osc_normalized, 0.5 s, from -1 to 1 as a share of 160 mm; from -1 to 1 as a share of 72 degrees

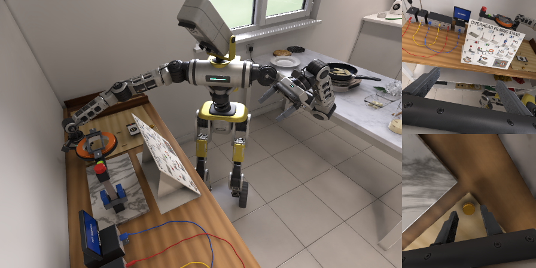R 404 -658 42, 0 0 -100, 23 -97 0, 44. L 327 237 380, 40 -70 -59, -84 -54 8, 110. Base. Camera 1060 166 849, -74 -21 -64, -23 97 -5

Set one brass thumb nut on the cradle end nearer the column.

[0.000, 0.002, -0.112, 0.000, 0.000, 0.000, 0.20, 0.000, 0.000, 0.000, 0.000, 0.000, 0.000, -1.00, 0.000, 0.000, 0.000]
